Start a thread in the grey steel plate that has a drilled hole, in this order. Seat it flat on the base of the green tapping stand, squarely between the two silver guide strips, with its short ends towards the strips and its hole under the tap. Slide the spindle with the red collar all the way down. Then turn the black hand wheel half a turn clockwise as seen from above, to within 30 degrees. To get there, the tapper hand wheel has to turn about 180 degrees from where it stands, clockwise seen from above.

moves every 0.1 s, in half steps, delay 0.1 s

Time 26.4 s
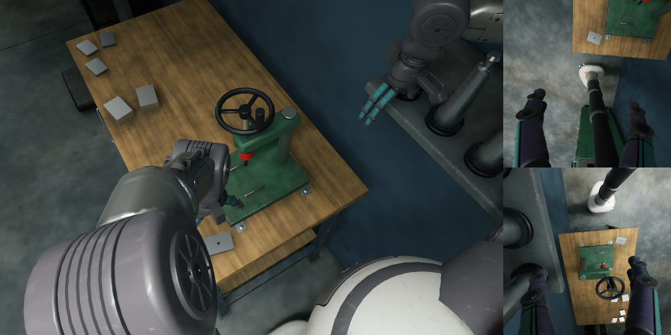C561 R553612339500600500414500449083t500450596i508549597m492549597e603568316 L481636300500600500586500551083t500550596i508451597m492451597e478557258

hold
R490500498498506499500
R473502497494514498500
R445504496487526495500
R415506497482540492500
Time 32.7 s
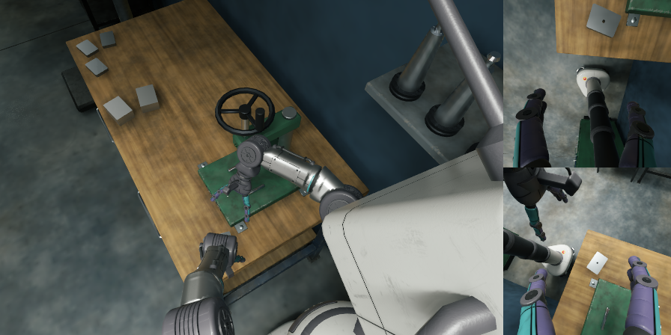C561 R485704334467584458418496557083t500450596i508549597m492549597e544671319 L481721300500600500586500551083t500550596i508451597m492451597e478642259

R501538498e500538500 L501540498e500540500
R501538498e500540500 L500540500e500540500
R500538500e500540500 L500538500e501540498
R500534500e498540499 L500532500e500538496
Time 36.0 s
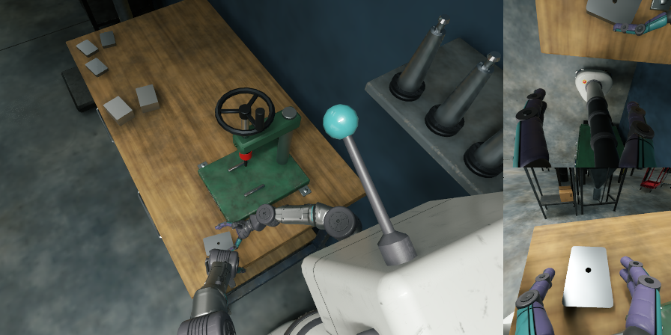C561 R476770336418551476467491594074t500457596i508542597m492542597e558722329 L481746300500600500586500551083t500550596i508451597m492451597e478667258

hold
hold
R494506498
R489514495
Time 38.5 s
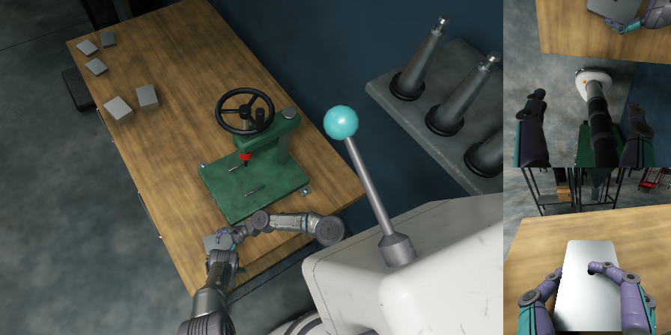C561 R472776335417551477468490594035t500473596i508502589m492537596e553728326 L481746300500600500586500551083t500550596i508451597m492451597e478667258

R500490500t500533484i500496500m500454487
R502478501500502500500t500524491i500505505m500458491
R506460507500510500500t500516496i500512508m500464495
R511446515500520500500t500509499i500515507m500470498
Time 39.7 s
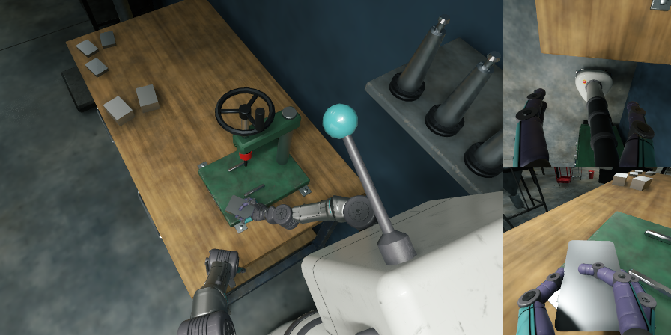C561 R492763361425552541543491590031t500474595i508495587m492538596e569711333 L481746300500600500586500551083t500550596i508451597m492451597e478667258

R548494577500556500500t500521494i500510507m500462493
R531496572503548499500t500512498i500515508m500468496
R506500563503534499500t500508499i500514506m500473498
R485502557500524500500t500506500i500511504m500476499
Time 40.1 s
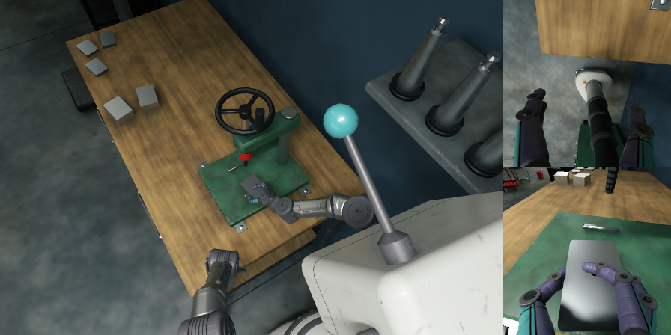C561 R501762378446551567574490567036t500474596i508503592m492539596e568710332 L481746300500600500586500551083t500550596i508451597m492451597e478667258

R474504552500516500500
R472502547500514500500t500515498i500499500m500470496
R478500536500510500500t500528492i500490495m500465492
R484496522t500539482i500481489m500457485
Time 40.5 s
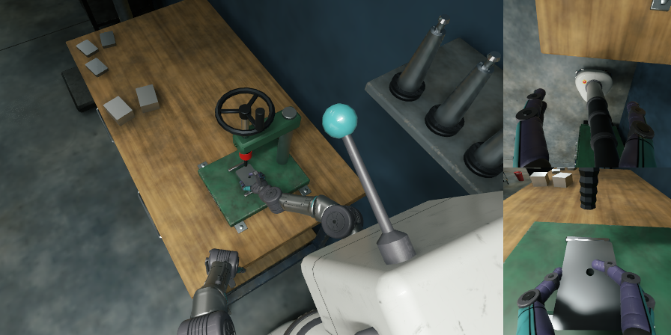C561 R496764389455552573581491557041t500470596i508509595m492535597e556714329 L481746300500600500586500551083t500550596i508451597m492451597e478667258

R492496510502502501500t500539482
Rt500536484i500493496m500459487
Rt500527491i500505504m500462492
Rt500517497i500512508m500467496
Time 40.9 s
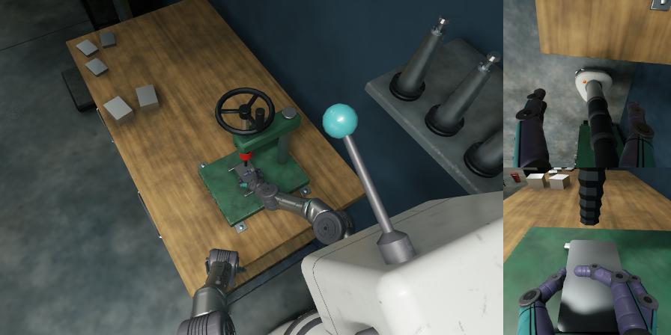C561 R494764391456551574582491556030t500475595i508494586m492539596e551718327 L481746300500600500586500551083t500550596i508451597m492451597e478667258

Rt500510499i500514508m500472498
Rt500507500i500513505m500475499
Rt500507499m500478499
R501494498t500512498i500502500m500472496
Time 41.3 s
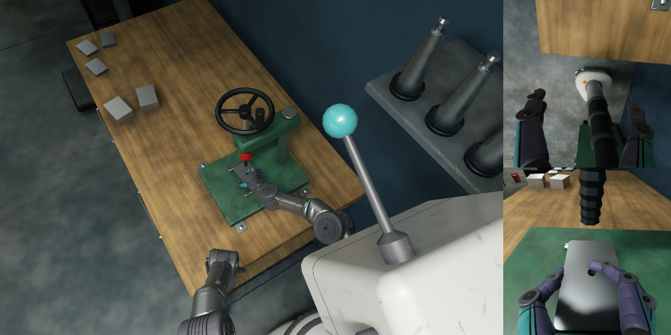C561 R494764391456551574582491556041t500470596i508510595m492536597e551718327 L481746300500600500586500551083t500550596i508451597m492451597e478667258

Rt500524494i500493497m500467493
Rt500537485i500483491m500460487
Rt500539483i500484491m500459486
Rt500536485i500491495m500459487
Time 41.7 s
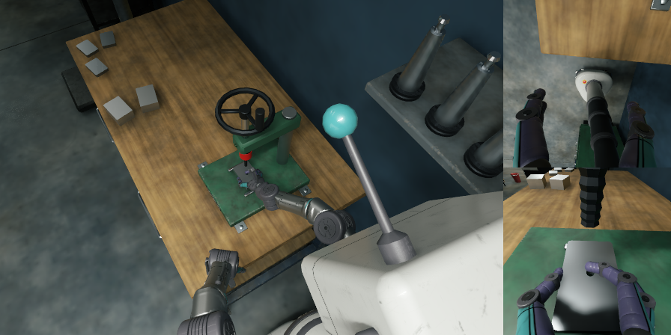C561 R494763391456551574582491556035t500472596i508500590m492536596e551717327 L481746300500600500586500551083t500550596i508451597m492451597e478667258

R501498498t500526492i500504503m500464493
R501502498t500516497i500511507m500469496
R501506498t500511499i500514507m500473498
R498510499t500507500i500512505m500477499
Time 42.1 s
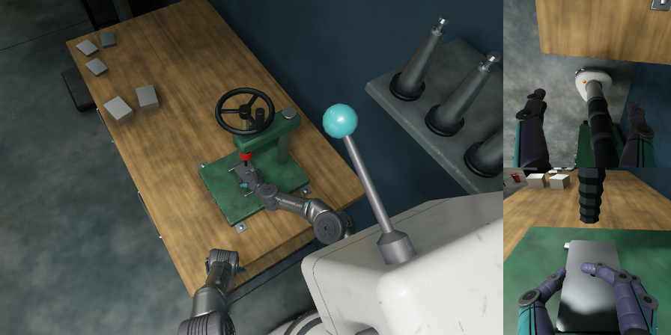C561 R494764391456551574582491556035t500473596i508502592m492538596e551718327 L481746300500600500586500551083t500550596i508451597m492451597e478667258

R498514499t500507499i500509502m500479499
R501516498501502498500t500513498i500501500m500472496
R503512499t500525493i500492496m500467493
R501508498500500500500t500538485i500483491m500459488
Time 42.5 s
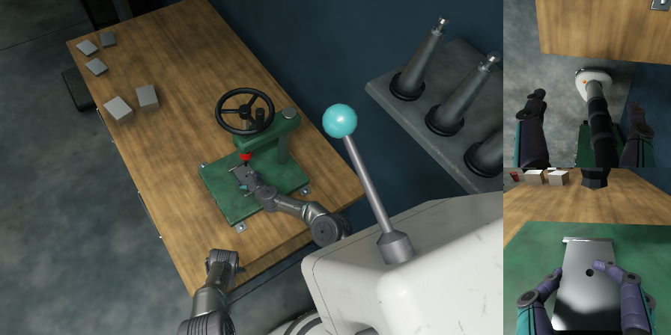C561 R494768391457551574583490555041t500469596i508508594m492535596e550722325 L481746300500600500586500551083t500550596i508451597m492451597e478667258

Rt500538484m500459487
R500502500t500535486i500492496
R502502501t500528491i500503503m500463492
Rt500520496i500509506m500468495
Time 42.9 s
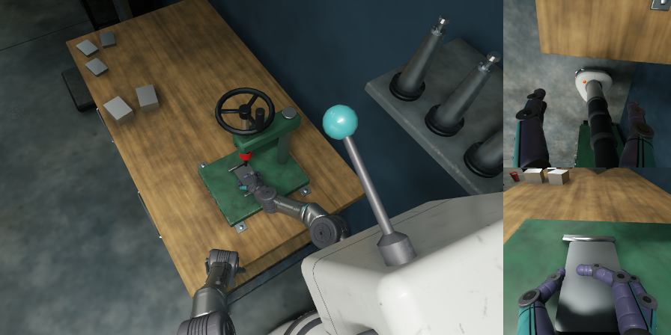C561 R494768391456551574583490556032t500474595i508495587m492538596e549722325 L481746300500600500586500551083t500550596i508451597m492451597e478667258

Rt500513498i500513506m500473497
R500500500t500507500i500513505m500478499
R498500499t500507500i500510503m500479499
R496500498500502500500t500511499i500503501m500472497
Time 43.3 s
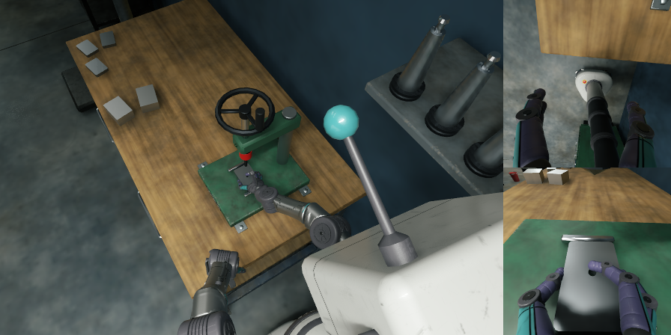C561 R494768391456551574583490556041t500471596i508510595m492537596e549722325 L481746300500600500586500551083t500550596i508451597m492451597e478667258

R494500498t500520495i500494497m500466494
R494500498t500531489i500486493m500460489
Rt500533488i500486493m500458488
Rt500529490i500493497m500463492
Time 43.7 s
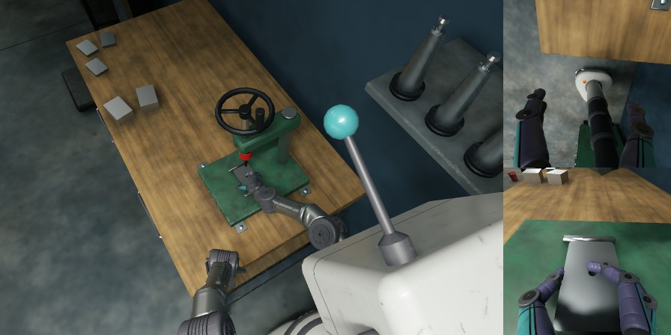C561 R493768391457551574583490555036t500473596i508502591m492537596e548723324 L481746300500600500586500551083t500550596i508451597m492451597e478667258

Rt500522494i500502502m500466494
Rt500515497i500509505m500471497
Rt500508500i500513506m500476499
R499500497t500506500i500512504m500479499
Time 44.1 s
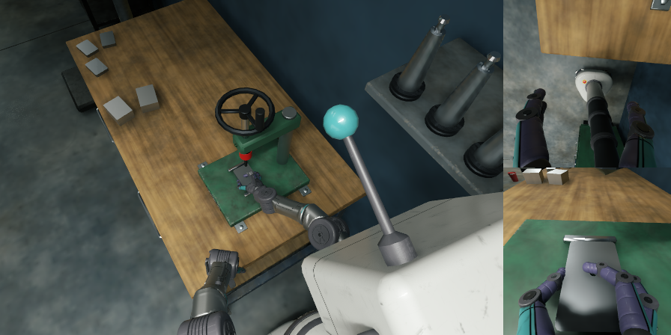C561 R493768391457551574583490555038t500473596i508505593m492538596e548723324 L481746300500600500586500551083t500550596i508451597m492451597e478667258

R497500497t500506500
Rt500511499i500501500m500472497
R496500498t500520495i500492497m500466494
Rt500531488i500484492m500458489
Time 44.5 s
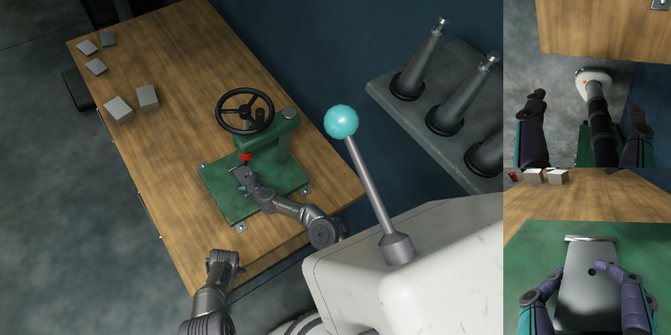C561 R493768390457551574583490555041t500472596i508510594m492537596e548723324 L481746300500600500586500551083t500550596i508451597m492451597e478667258

Rt500532487i500485492m500458488
Rt500528490i500493497m500463492
Rt500521495i500504503m500467495
R501496498t500517496i500509505m500469496
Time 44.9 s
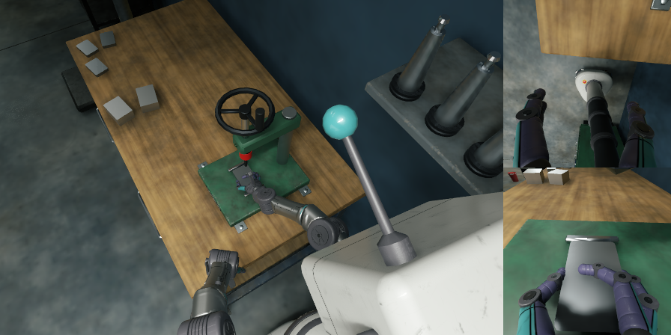C561 R492769390457551574583490555033t500474596i508497589m492538596e548723324 L481746300500600500586500551083t500550596i508451597m492451597e478667258

Rt500517497i500507504
hold
R500498500t500518496
R501496498i500499499
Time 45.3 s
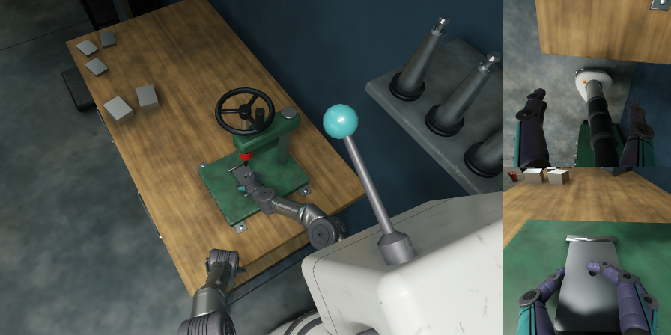C561 R492768390457551574583490555037t500473596i508505593m492538596e548723324 L481746300500600500586500551083t500550596i508451597m492451597e478667258

hold
hold
hold
R500500500t500513498m500478499
Rt500504500m500494501
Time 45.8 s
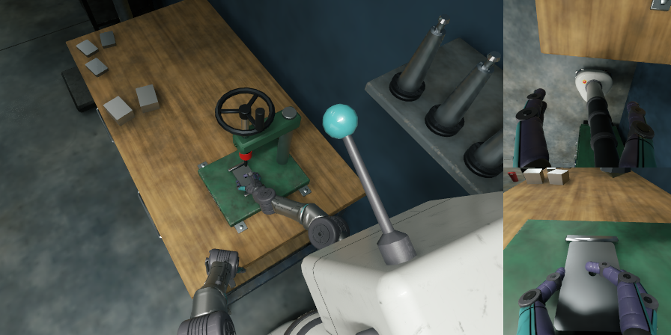C561 R492768390457551574583490555037t500472596i508504592m492538596e548722324 L481746300500600500586500551083t500550596i508451597m492451597e478667258

Rt500499500i500501500m500501500
hold
Rt500499500i500502501
Rm500501500
Rt500497500i500504501m500503500
Rt500493499i500512502m500506500
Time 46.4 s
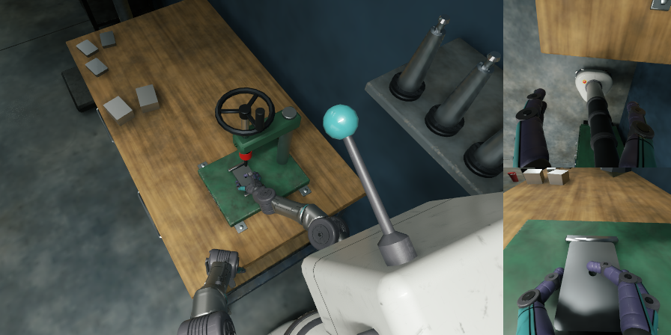C561 R492768390457551574583490555042t500470596i508505593m492540596e548723324 L481746300500600500586500551083t500550596i508451597m492451597e478667258

Rt500491500i500521504m500508501
Rt500491500i500525503m500507501
Rt500495500i500523502m500503501
Rt500498500i500516500m500499500
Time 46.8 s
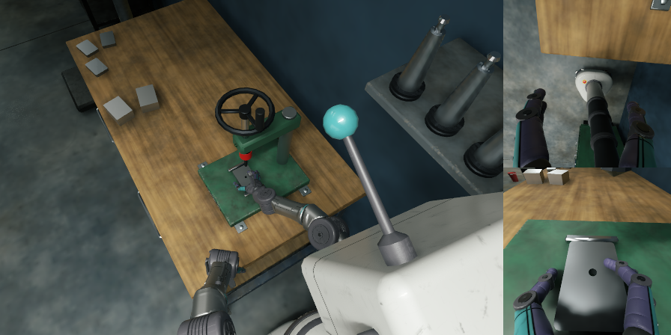C561 R492768390457551574583490555066t500461596i508527597m492549596e548723324 L481746300500600500586500551083t500550596i508451597m492451597e478667258

Rm500497500
Rm500497500
R501498498m500497500
R502494496m500497500
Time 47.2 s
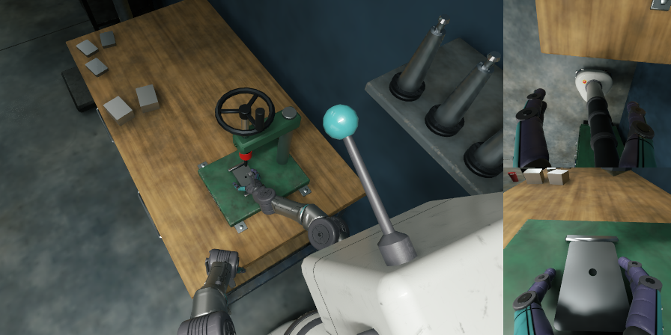C561 R492768390457551574583490555071t500460596i508538597m492546597e548723324 L481746300500600500586500551083t500550596i508451597m492451597e478667258

R504486495502500501500m500497500
R508468490507502505500
R515448485511502511500m500498500
R517426481517504520500m500497500
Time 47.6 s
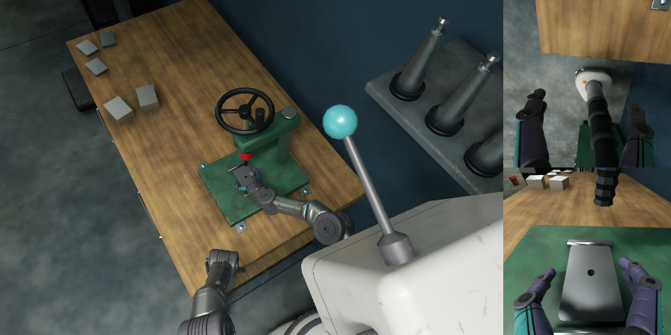C561 R494764389457548576584490554070t500460596i508539597m492543597e551718326 L481746300500600500586500551083t500550596i508451597m492451597e478667258

R517410481524504525500m500497500
R515406485528502527500
R510412491526502526500
R503424503521502522500
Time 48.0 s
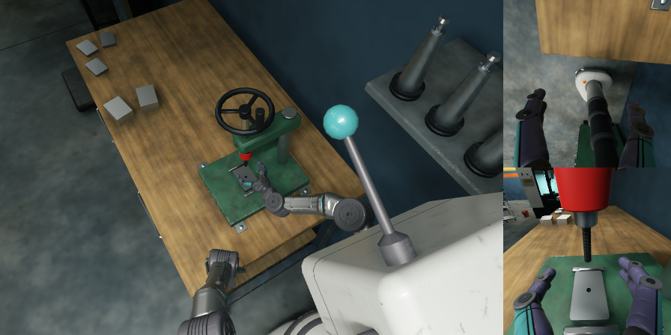C561 R497743385451523584586498551068t500460596i508539597m492540597e564707331 L481746300500600500586500551083t500550596i508451597m492451597e478667258

R495436513517502516500
R489450521515500511500
R486460522510500507500
R490472519507500503500
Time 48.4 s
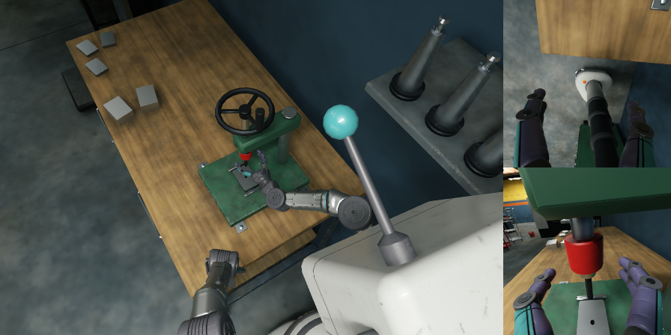C561 R495731389450510586587501550068t500460596i508539597m492540597e563705331 L481746300500600500586500551083t500550596i508451597m492451597e478667258

R493482512506500502500
hold
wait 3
Rt500501500i500498500m500498500
Rt500505500i500494500m500495500
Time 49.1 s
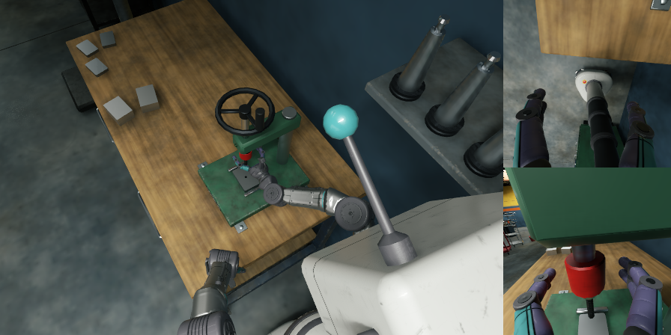C561 R494729391450507586587500550068t500460596i508539597m492540597e562705330 L481746300500600500586500551083t500550596i508451597m492451597e478667258

Rt500508500i500491500m500491500
Rt500510500i500489500m500489500
Rt500509500i500488500m500489500
Ri500488500m500489500
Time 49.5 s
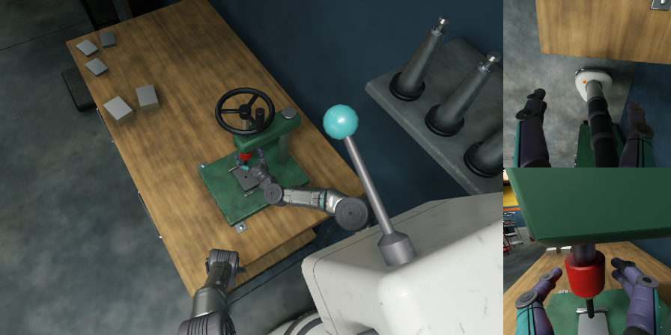C561 R494729391450507586587500550050t500468596i508529597m492530597e562705330 L481746300500600500586500551083t500550596i508451597m492451597e478667258

Rt500505500i500495500m500489500
Rt500505500i500495500m500495500
Rt500507500i500501500m500499500
Rt500501500i500499500m500498500
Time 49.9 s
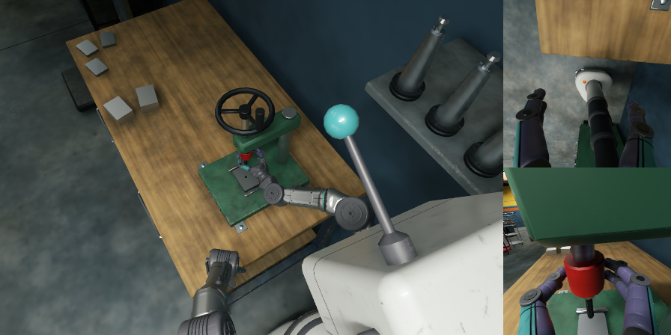C561 R494729391450507586587500550037t500474596i508523597m492523597e562705330 L481746300500600500586500551083t500550596i508451597m492451597e478667258

Rt500518495i500485496m500484496
Rt500532484i500472489m500471488
R500500500t500539475i500466483m500465482
R500508500t500538475
R501520498t500538474i500466482m500465481
R501538498
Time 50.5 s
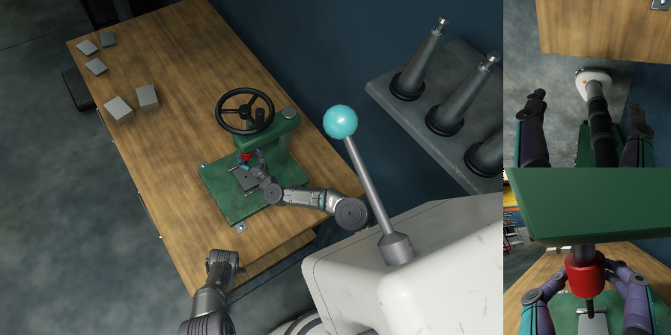C561 R494729391450507586587500550033t500477596i508521596m492521597e562706330 L481746300500600500586500551083t500550596i508451597m492451597e478667258

R500550500
R501556498
R501558498
R501552498
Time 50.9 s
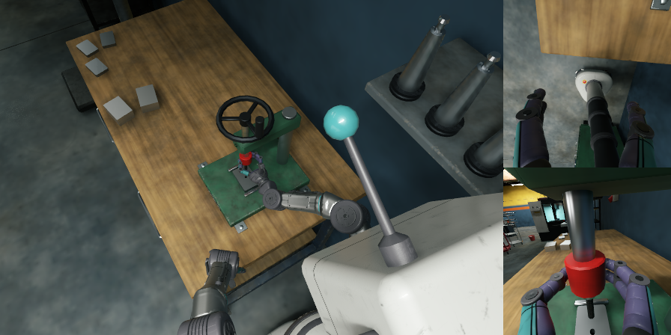C561 R494738391450507587587500550033t500477595i508521596m492521597e560711330 L481746300500600500586500551083t500550596i508451597m492451597e478667258

R501544498
R501532498
R501524498
R501514498
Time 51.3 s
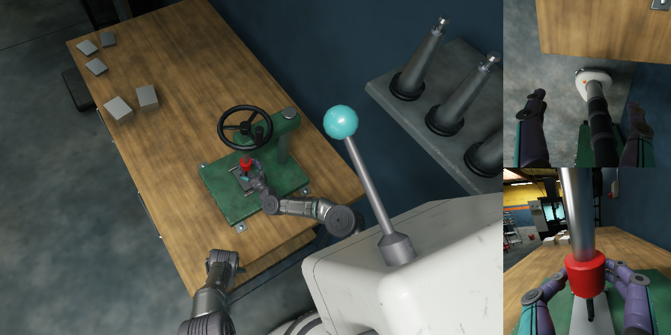C561 R494748391450507587587500550033t500477595i508521596m492521597e558718330 L481746300500600500586500551083t500550596i508451597m492451597e478667258

R501510498
hold
hold
R500500500500500500500
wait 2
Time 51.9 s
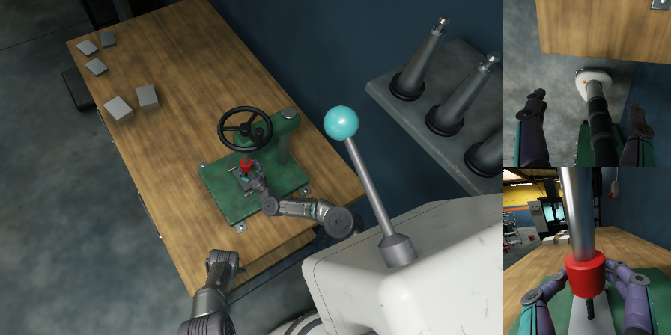C561 R494748391451506587587500550033t500477595i508521596m492521597e558719329 L481746300500600500586500551083t500550596i508451597m492451597e478667258

hold
R500500500
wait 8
Rt500523492i500481494m500480494
Rt500499500i500499500m500499500
Ri500501500m500501500
hold
Rt500501500
Rt500500499i500501500m500501500
Rt500496500i500505500m500505500
Rt500493500i500508500m500509500
Ri500506500m500506500
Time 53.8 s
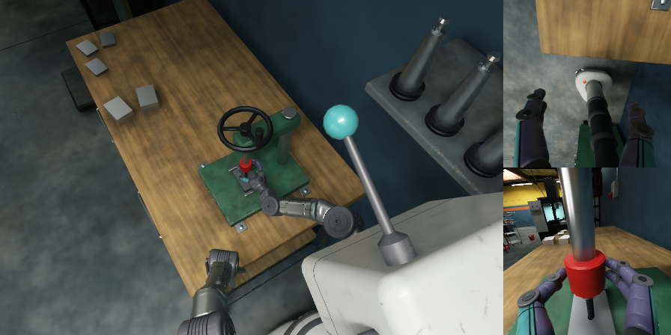C561 R494748391450506587587500550042t500473595i508526597m492526597e558719329 L481746300500600500586500551083t500550596i508451597m492451597e478667258

Rt500497501
hold
Rt500501500
R505500493t500501500
R512502481499500497500
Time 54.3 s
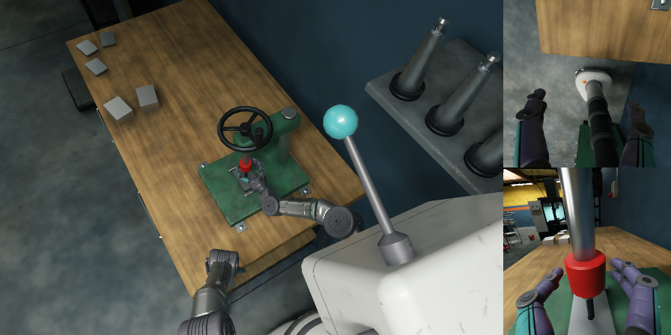C561 R494748391450506587587500550051t500468596i508530597m492530597e558719329 L481746300500600500586500551083t500550596i508451597m492451597e478667258

R520498467502498494500
R527486453507498488500
R529470452514496478500
R527458457522494464500
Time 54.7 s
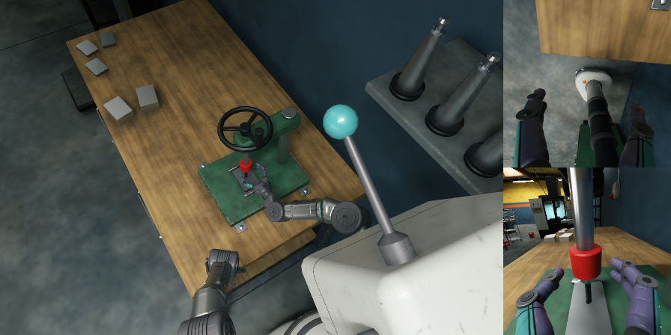C561 R499747383450507586586493551050t500469596i508530597m492530597e565711332 L481746300500600500586500551083t500550596i508451597m492451597e478667258

R524452464530494454500
R522448468534492449500
R521446470534492449500
R521446470534494449500
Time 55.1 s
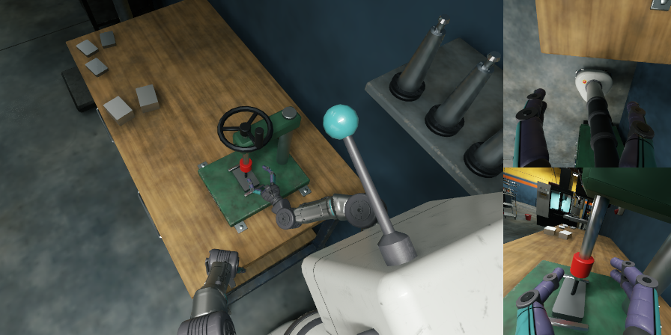C561 R504736375447505585574454549050t500469596i508530597m492530597e570698330 L481746300500600500586500551083t500550596i508451597m492451597e478667258

R521444476537494448500
R521440485537494448500
R526432500536494450500
R532422518536494450500
